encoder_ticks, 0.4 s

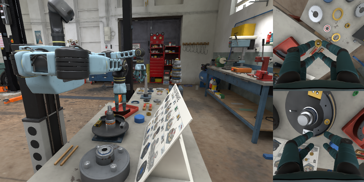R joints 92 28 -96 112 90 -84 -22, 389 -36 980, 0 1 -100, -28 96 1, 26, tips 19 -21 131, 19 21 131, -19 21 131, -19 -21 131. L joints 89 83 -82 99 91 -97 -128, 433 449 1040, 0 -1 -100, 81 58 0, 13, tips 19 14 131, 19 -15 131, -19 -5 130, -19 5 130. Torso joints 732. Base. Camera 584 -749 1258, -15 96 -25, 99 15 -1
3095,2362,961,3320,3069,1087,1796,26,19,-21,131,19,21,131,-19,21,131,-19,-21,131,3061,2990,1117,3171,3085,945,587,13,19,14,131,19,-15,131,-19,-5,130,-19,5,130,732,0,0,2048

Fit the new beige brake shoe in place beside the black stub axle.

3112,2619,947,3377,3072,1076,1642,26,19,-21,130,19,22,131,-19,21,131,-19,-21,131,3061,2990,1118,3171,3085,944,587,0,19,2,126,19,4,123,-19,11,120,-19,-12,121,732,0,0,2048
